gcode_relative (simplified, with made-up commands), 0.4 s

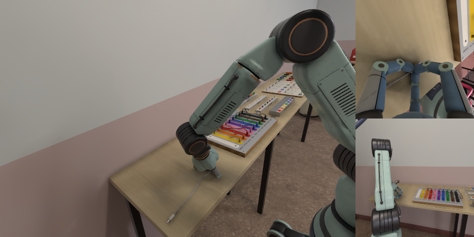R 377 119 5, 9 -52 -85, -78 -56 27, 5, tips 0 -12 133, 6 3 130, -10 7 133. Base. Camera 53 584 495, 66 -62 -42, -72 -69 -9

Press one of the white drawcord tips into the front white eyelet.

G91 G1 X0.0 Y0.0 Z0.0 A0.0 B0.0 C0.0 S0.0
M100 (middle) 0.5 -1.6 -0.8
